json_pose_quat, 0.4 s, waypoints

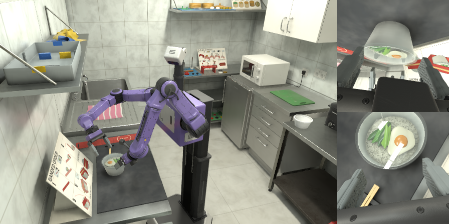R 514 -91 119, -30 58 -76, 89 46 0, 94. L 444 84 123, 22 -62 -75, 94 34 0, 94. Base. Camera 751 1167 986, -43 -79 -44, -88 47 1
{"right": {"position": [0.514, -0.091, 0.119], "rotation": [0.296, -0.486, -0.801, -0.183], "gripper": 0.094}, "left": {"position": [0.444, 0.084, 0.123], "rotation": [0.288, 0.538, 0.766, -0.203], "gripper": 0.094}, "base": [0.000, 0.000, 0.000]}

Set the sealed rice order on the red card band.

{"right": {"position": [0.514, -0.090, 0.118], "rotation": [0.296, -0.487, -0.801, -0.181]}, "left": {"position": [0.436, 0.075, 0.119], "rotation": [0.292, 0.517, 0.781, -0.194]}}
